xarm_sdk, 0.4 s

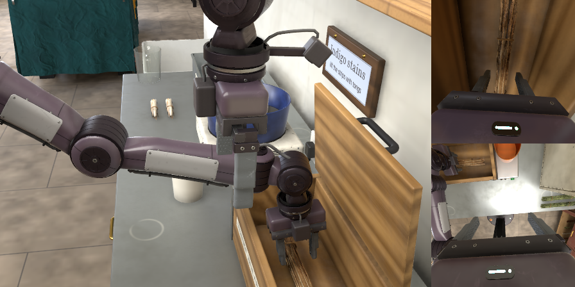R 503 -98 456, 0 0 -100, 0 -100 0, 110. L 698 153 77, 14 0 -99, 99 0 14, 56. Camera 408 -570 749, 14 87 -47, 99 -15 1
right.set_servo_cartesian([503.5, -97.5, 456.4, 179.9, 0.1, 0.0])
right.set_gripper_position(850)
left.set_servo_cartesian([697.7, 152.5, 77.4, 172.1, -0.1, 90.1])
left.set_gripper_position(430)

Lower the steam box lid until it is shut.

right.set_servo_cartesian([502.9, -97.6, 456.8, 179.9, 0.1, 0.0])
left.set_servo_cartesian([689.5, 153.1, 141.6, 171.1, 0.1, 90.1])
